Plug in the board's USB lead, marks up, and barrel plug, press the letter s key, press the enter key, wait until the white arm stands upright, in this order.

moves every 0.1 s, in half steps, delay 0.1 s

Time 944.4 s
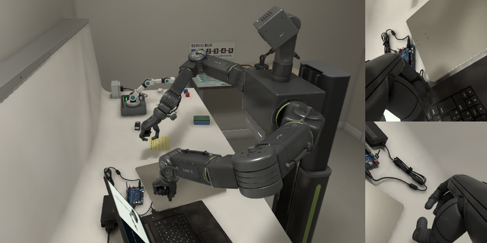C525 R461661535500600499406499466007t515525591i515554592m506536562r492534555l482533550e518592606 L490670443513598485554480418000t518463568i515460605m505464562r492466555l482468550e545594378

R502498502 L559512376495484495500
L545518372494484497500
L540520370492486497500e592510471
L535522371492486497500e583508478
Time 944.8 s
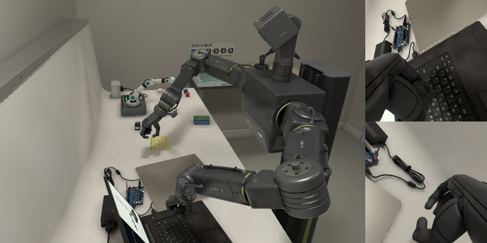C525 R461660535500600499406500465007t515525591i515554592m506536562r492534555l482533550e518592606 L499672424515597483561478424000t518463568i515459605m505464562r492466555l482468550e560596371

L534532383494488497500e570510484
L532542399496490498500
L527546427496494500500
L520540452
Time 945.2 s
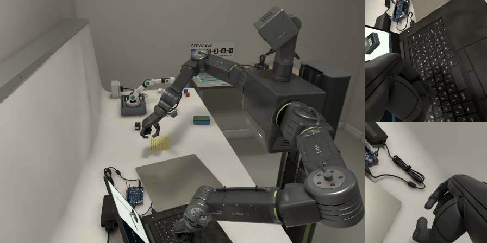C525 R461660535500600499406500465007t515525591i515554592m506536562r492534555l482533550e518592606 L506678402518597482566475430000t518463568i515459605m505464562r492466555l482468550e575599367

L511526475
L507512489
hold
L502500500
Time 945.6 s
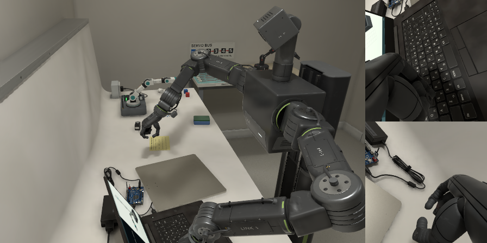C525 R461660535500600499406500466007t515525591i515554592m506536562r492534555l482533550e518592606 L507683397518597481567474430000t518463568i515459605m505464562r492466555l482468550e576600367

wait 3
R502498502
R504498502
hold
hold
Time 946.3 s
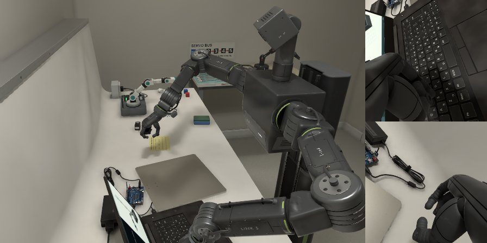C525 R461660536500600499406500465007t515525591i515554592m506536562r492534555l482533550e519592607 L507683397518597481567474430000t518463568i515459605m505464562r492466555l482468550e576600367

hold
L504508500
L504518498
L504524498
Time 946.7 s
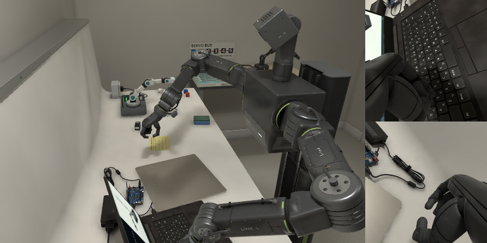C525 R461660536500600499406500466007t515525591i515554592m506536562r492534555l482533550e519592607 L508684397518597481567474430000t518463568i515459605m505464562r492466555l482468550e575600367

L502522500
L502518500
L502516500
L502512500
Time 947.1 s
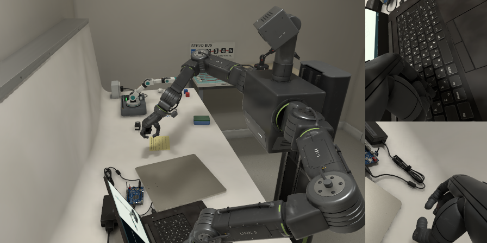C525 R461660536500600499406500466007t515525591i515554592m506536562r492534555l482533550e519592607 L508688396518597481567474430000t518463568i515460605m505464562r492466555l482468550e574601367

hold
L502504500
L502502500i499499500
L504492500
L502480502
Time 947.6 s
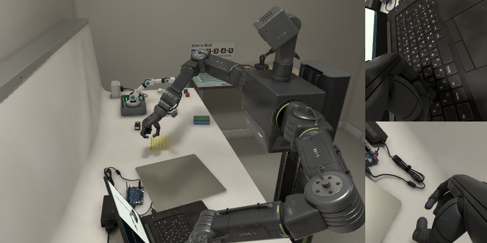C525 R461660536500600499406500466007t515525591i515554592m506536562r492534555l482533550e519592607 L508688397518597481567474430000t518463568i515461604m505464562r492466555l482468550e574601367

L494462515i499498501
L486452535502500500500
L472460565504500502500
L457476590i500501500
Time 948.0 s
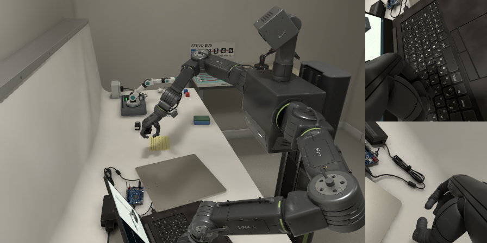C525 R461660536500600499406500466007t515525591i515554592m506536562r492534555l482533550e519592607 L505682402517597482567475430000t518463568i514459605m505464562r492466555l482468550e573600367

L447490605505500505500
L445494610505500505500
L446494613505500507500e405498533
L449496611505500507500e405494539
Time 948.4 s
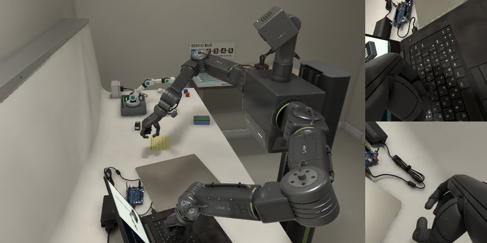C525 R461660536500600499406500466007t515525591i515554592m506536562r492534555l482533550e519592607 L496680418516597484568478430000t518463568i514460605m505464562r492466555l482468550e562600370

L449498609505500507500
L452502601505500505500
L462508586
L470512567504500502500
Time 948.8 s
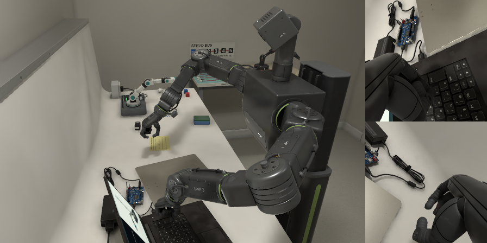C525 R461660536500600499406500466007t515525591i515554592m506536562r492534555l482533550e519592607 L486681439513598486568481429000t518463568i514460605m505464562r492466555l482468550e542600379

L485512539
L494506517
hold
hold
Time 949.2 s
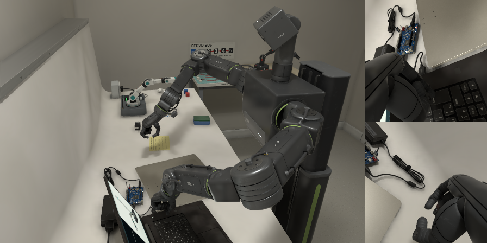C525 R461660536500600499406500465007t515525591i515554592m506536562r492534555l482533550e519592607 L484682444512598488568482429000t518463568i514460605m505464562r492466555l482468550e538601382

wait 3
L502500498
hold
hold
L502498498
hold
hold
L504508498
L504518498
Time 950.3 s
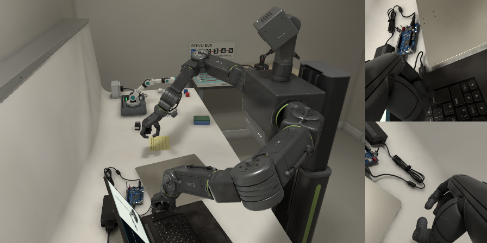C525 R461660536500600499406500466007t515525591i515554592m506536562r492534555l482533550e519592607 L484682444512598488568483429000t518463568i514460605m505464562r492466555l482468550e538602382

L504526498
L504526500
L502522500
L502516500
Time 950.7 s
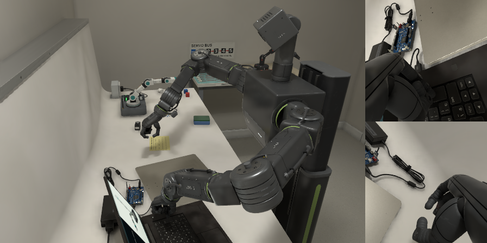C525 R461660536500600499406500466007t515525591i515554592m506536562r492534555l482533550e519592607 L484687444512598488568482429000t518463568i514460605m505464562r492466555l482468550e538604383

L502510498
L502508498
hold
L502504498
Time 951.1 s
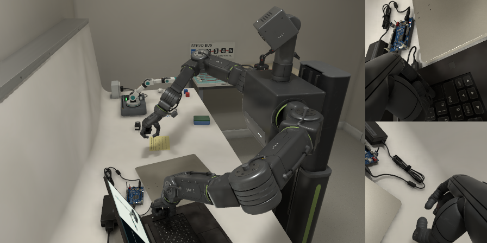C525 R461660536500600499406500466007t515525591i515554592m506536562r492534555l482533550e519592607 L484688444512599488568483429000t518463568i514460604m505464562r492466555l482468550e537605383

L504494498
L504480498
L504458498e505474495
L506438501
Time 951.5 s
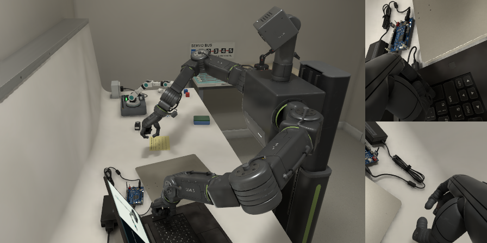C525 R461660536500600499406500465007t515525591i515554592m506536562r492534555l482533550e519592607 L484687444512598488568483429000t518463568i514460605m505464562r492466555l482468550e538603382

L517422508502494504500
L535412514505486507500
L554408520509478509500
L564410524511476511500
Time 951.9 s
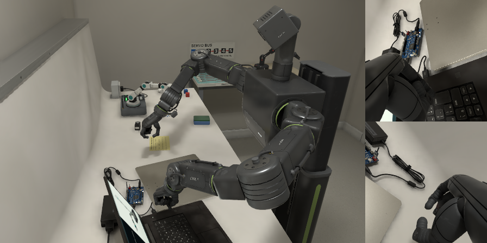C525 R461660536500600499406500465007t515525591i515554592m506536562r492534555l482533550e519592607 L488673445510599490572486432000t518463568i514460605m505464562r492466555l482468550e544597378

L560424523511476509500
L548440520509482507500
L531466512505488505500
hold
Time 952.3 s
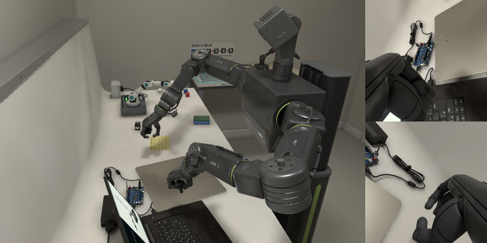C525 R461660536500600499406500466007t515525591i515554592m506536562r492534555l482533550e519592607 L497660449504600496581494442000t518463568i514460605m505464562r492466555l482468550e552596374

hold
hold
L502498500
hold
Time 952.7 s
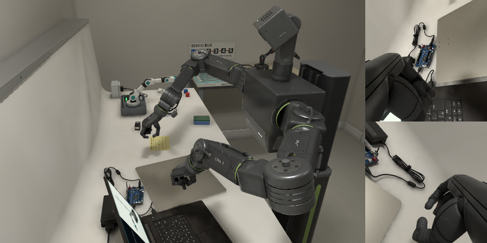C525 R461660536500600499406500465007t515525591i515554592m506536562r492534555l482533550e518592607 L498659449504600497582495443000t518463568i514460605m505464562r492466555l482468550e552596374

hold
hold
hold
hold
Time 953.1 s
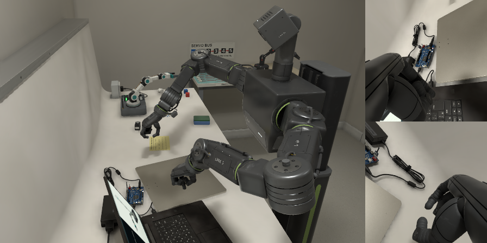C525 R461660536500600499406500466007t515525591i515554592m506536562r492534555l482533550e519592607 L498659449504600497582495443000t518463568i514460605m505464562r492466555l482468550e552596374

hold
hold
hold
hold
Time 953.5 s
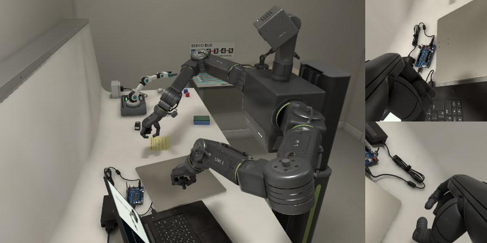C525 R461660536500600499406500466007t515525591i515554592m506536562r492534555l482533550e519592607 L498659449504600497582495443000t518463568i514460605m505464562r492466555l482468550e552596374

hold
hold
hold
hold
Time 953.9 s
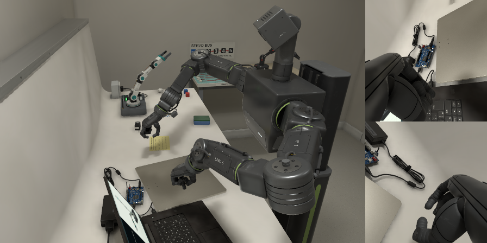C525 R461660536500600499406500466007t515525591i515554592m506536562r492534555l482533550e519592607 L498659449504600497582495443000t518463568i514460605m505464562r492466555l482468550e552596374

hold
hold
hold
hold
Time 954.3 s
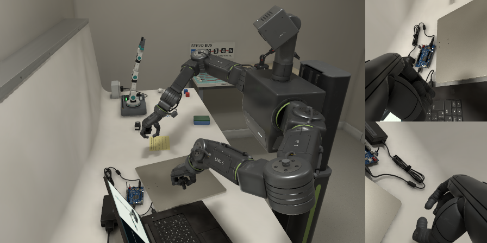C525 R461660536500600499406500466007t515525591i515554592m506536562r492534555l482533550e519592607 L498659449504600497582495443000t518463568i514460605m505464562r492466555l482468550e552596374

hold
hold
hold
hold
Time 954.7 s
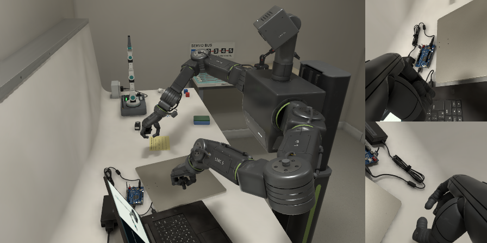C525 R461660536500600499406500466007t515525591i515554592m506536562r492534555l482533550e519592607 L498659449504600497582495443000t518463568i514460605m505464562r492466555l482468550e552596374

hold
hold
hold
hold
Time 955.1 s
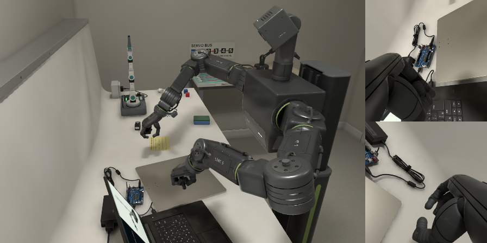C525 R461660536500600499406500466007t515525591i515554592m506536562r492534555l482533550e519592607 L498659449504600497582495443000t518463568i514460605m505464562r492466555l482468550e552596374

hold
hold
hold
hold
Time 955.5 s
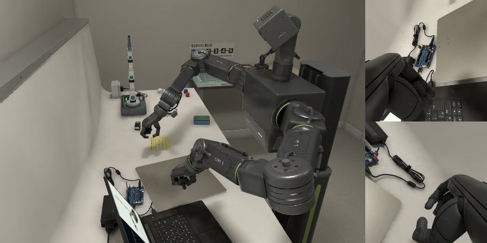C525 R461660536500600499406500466007t515525591i515554592m506536562r492534555l482533550e519592607 L498659449504600497582495443000t518463568i514460605m505464562r492466555l482468550e552596374

hold
hold
hold
hold
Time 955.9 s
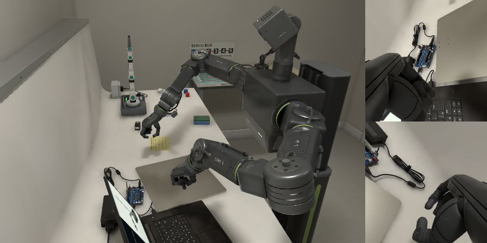C525 R461660536500600499406500466007t515525591i515554592m506536562r492534555l482533550e519592607 L498659449504600497582495443000t518463568i514460605m505464562r492466555l482468550e552596374

hold
hold
hold
hold
